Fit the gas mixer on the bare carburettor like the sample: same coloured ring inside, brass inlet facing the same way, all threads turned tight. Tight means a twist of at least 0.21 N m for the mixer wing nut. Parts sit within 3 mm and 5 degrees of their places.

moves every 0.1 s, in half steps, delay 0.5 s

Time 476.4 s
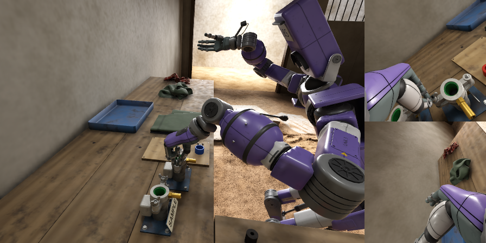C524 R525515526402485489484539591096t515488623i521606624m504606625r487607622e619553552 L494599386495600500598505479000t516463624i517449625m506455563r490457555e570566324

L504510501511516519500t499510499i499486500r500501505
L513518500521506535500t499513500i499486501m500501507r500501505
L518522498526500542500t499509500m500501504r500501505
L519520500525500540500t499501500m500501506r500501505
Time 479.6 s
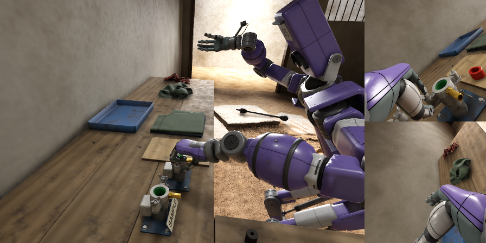C524 R525515526402485489484539591096t515488623i521606624m504606625r487607622e619553552 L498603389463590520580543457018t515476624i514429626m507456574r490460566e587557315

L492500467i500507499
L477500472i500506499
L470502481
L466502495
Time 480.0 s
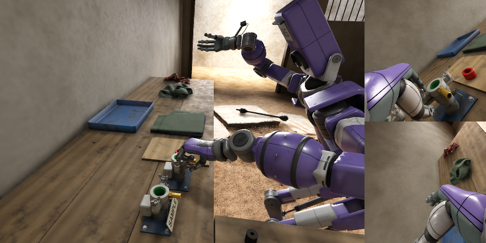C524 R525515526402485489484539591096t515488623i521606624m504606625r487607622e619553552 L504603388462590521579543457020t515476624i515426626m507456574r490460566e592553314

L469500509i499498501
L476500521i499496501
L487502528i498495501
L499500532i499494501
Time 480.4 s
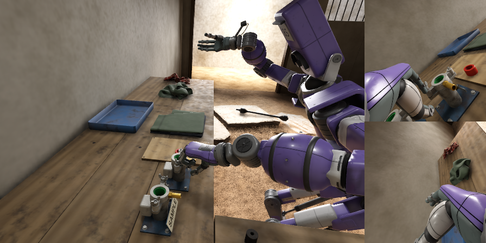C524 R525515526402485489484539591096t515488623i521606624m504606625r487607622e619553552 L502603382463590521579543457016t515476624i516434624m507456574r490460566e593552314

L513500531i499495501
L526500525i499495501
L533500514
L531500497
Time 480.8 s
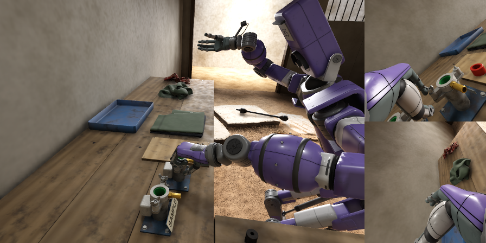C524 R525515526402485489484539591096t515488623i521606624m504606625r487607622e619553552 L497603384463590520579543457015t515476624i515435625m507456574r490460566e588556315

L529498485i501503499
L518498474i501505499
L508500468i501507499
L493500469i501507499
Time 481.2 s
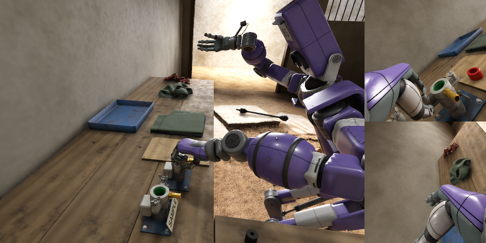C524 R525515526402485489484539591096t515488623i521606624m504606625r487607622e619553552 L500603390463590520580543457019t515476624i514427626m507456574r490460566e588556315

L480500469i500507499
L471502478
L464502489
L469500507i499499500
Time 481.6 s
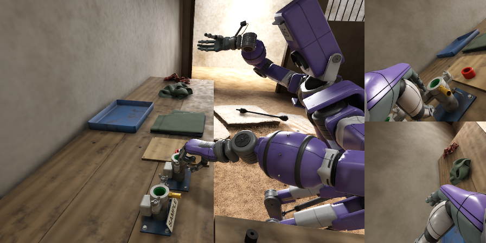C524 R525515526402485489484539591096t515488623i521606624m504606625r487607622e619553552 L505603387463590521579543456020t515476624i515425626m507456574r490460566e593552314

L475500520i499497500
L487500528i499495501
L497500533i499493501
L511500532i499493501
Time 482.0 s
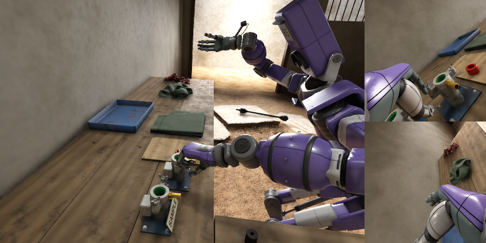C524 R525515526402485489484539591096t515488623i521606624m504606625r487607622e619553552 L501603382463590521579543457015t515476624i516435625m507456574r490460566e592551314

L523498528i499495501
L531498515
L532500501
L529500485i501503499
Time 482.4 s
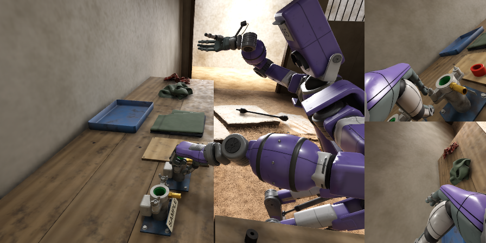C524 R525515526402485489484539591096t515488623i521606624m504606625r487607622e619553552 L497603385463591520580543457015t515476624i515434625m507456574r490460566e587555315

L521500476i501505499
L508500469i501506499e524484496
L497500467i501507499e516490498
L482500468i500506499
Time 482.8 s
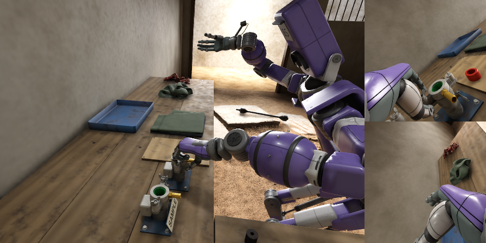C524 R525515526402485489484539591096t515488623i521606624m504606625r487607622e619553552 L501603390463590520580543457020t515476624i514426626m507456574r490460566e589554315

L472500476i500505499
L467500491i499502500
L468502505i499499501
L473500518i498496501
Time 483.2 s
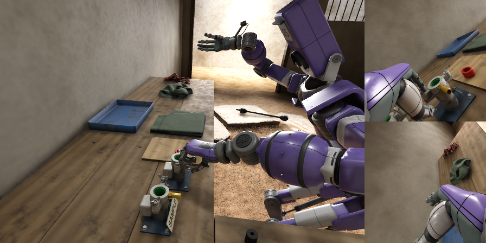C524 R525515527402485489484539591096t515488623i521606624m504606625r487607622e619553552 L504603386463590521579543456019t515476624i515428626m507456574r490460566e594551314

L482500526i498494501
L496500531i499493501
L509500531i499494501
L512498521i499495501
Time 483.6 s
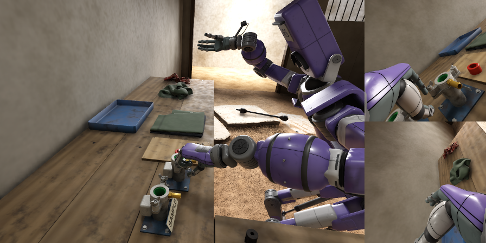C524 R525515526402485489484539591096t515488623i521606624m504606625r487607622e619553552 L500603382463590521579543457015t515476624i516436624m507456574r490460566e591552315

hold
Li500499500
Li501501499
L501500502499500498500i501502499
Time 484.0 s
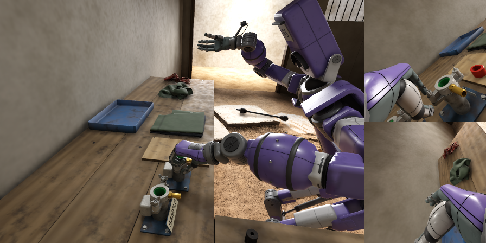C524 R525515526402485489484539591096t515488623i521606624m504606625r487607622e619553552 L497603387463591520580542457017t515476624i515432625m507456574r490460566e587555315

L498498505495490493500i501503499
L492494507492476484500i501503500
L487490507491456476500i501503500
L485490501491440469500i500502500
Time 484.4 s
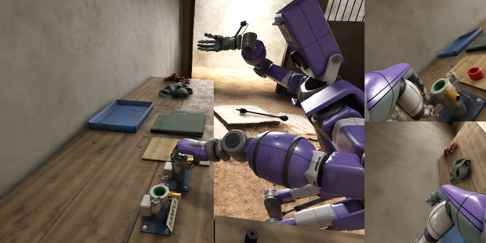C524 R525515526402485489484539591096t515488623i521606624m504606625r487607622e619553552 L498603389463590520580543457019t515476624i514427626m507456574r490460566e587556315

L488488496493430469500i500501500
L491488493496426470500e413556565
L497488491501428472500
L500490489504430475500
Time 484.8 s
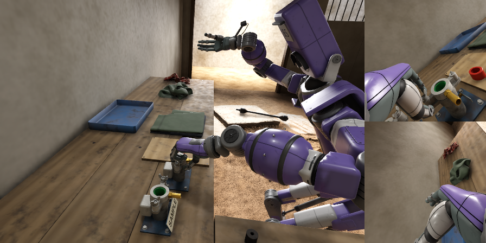C524 R525515526402485489484539591096t515488623i521606624m504606625r487607622e619553552 L497602389468594513587534466018t515476624i515430625m507456574r490460566e581561318

L503494490504444482500
L502496493502462489500
L501498496500482494500
L499500498499494498500
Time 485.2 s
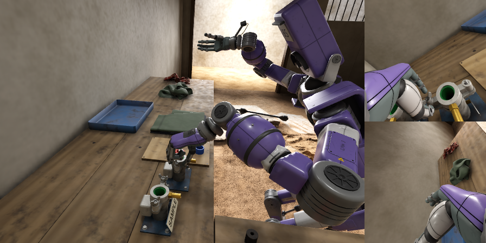C524 R525515526402485489484539591096t515488623i521606624m504606625r487607622e619553552 L496600388488599499598512512017t515476624i515431625m507456574r490460566e564573330

hold
hold
hold
hold
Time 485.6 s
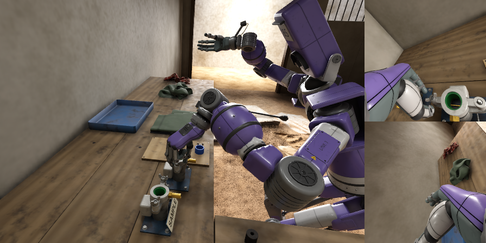C524 R525515526402485489484539591096t515488623i521606624m504606625r487607622e619553552 L497599386500600500589500545017t515476624i515431625m507456574r490460566e557576337

Lt500496500i500505500
L500502500
Lt500496500i500505500
L500502500t500496500i500505500
L500502500i500505500
L500504500500502500500t500497500i501505500
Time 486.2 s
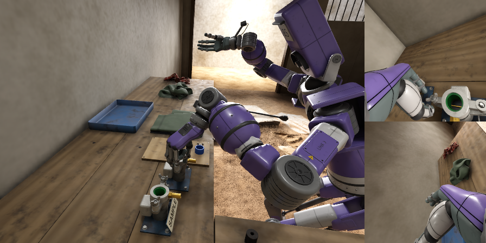C524 R525515526402485489484539591096t515488623i521606624m504606625r487607622e619553552 L497599386500600500589500546016t515475624i515432625m507456574r490460566e557576337

L499502498500512500500t500496500i501505500
L497500499500522500500i501505500
L497500499500528500500t499496500i500505500
L497500499500530500500t499496500i500505500
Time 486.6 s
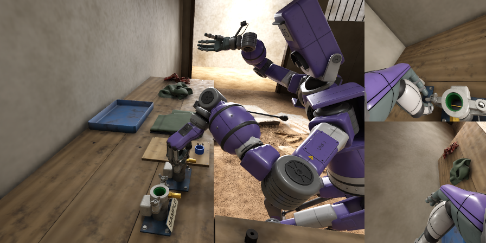C524 R525515526402485489484539591096t515488623i521606624m504606625r487607622e619553552 L497599386500600500589500546007t515470624i515439626m507456574r490460566e557576337

L498500501500534500500t500496500i500505499
L496500499500542500500t500496500i500501499
L496500499500558500500t501488496i502513495m500500499r500500499
L494500500502576499500t503474489i505525488m500500497r500500497
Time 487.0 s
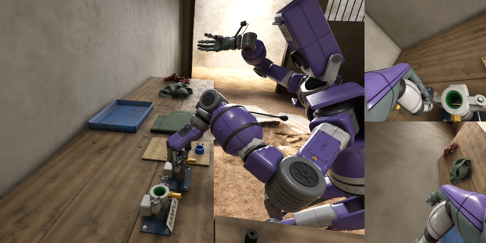C524 R525515526402485489484539591096t515488623i521606624m504606625r487607622e619553552 L496600386500600500594500534000t515466624i516445626m507456574r490460566e559575334

L492502501502586499500t505463480i508536478
L491500503502588499500t504467483i507533480m500500497r500500497
L493500505500586500500t504465480i508536476m500500497r500500497
L494500506501588502500t503468483i507532480m500500497
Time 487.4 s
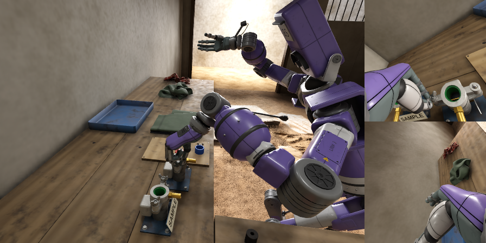C524 R525515526402485489484539591096t515488623i521606624m504606625r487607622e619553552 L496600386500600499600500503000t515464625i517448625m507456574r490460566e564573329

L494500506501588502500t503469484i507531481m500500497r500500497e471514525
L494500508500590500500t501477489i505524487m500500497e458516538
L497500510500590500500t500479491i504521489m500500497r500499497
L497500510500588500500t500474488i505525487m500500497
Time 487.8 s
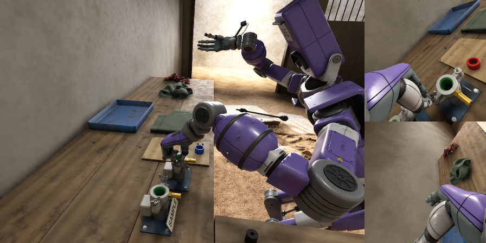C524 R525515526402485489484539591096t515488623i521606624m504606625r487607622e619553552 L494600386501600500583499444000t516462624i517450625m507456570r490460562e568571326

L499500509500578500500t500469485i506527484m500500497r500499498
L500500511498568501500t499466482i507531481m500499498r500499499
L501500510498550501500t499462479i508533477r500499499
L501500508497530499500t498461478i508534477m500499499r500499499
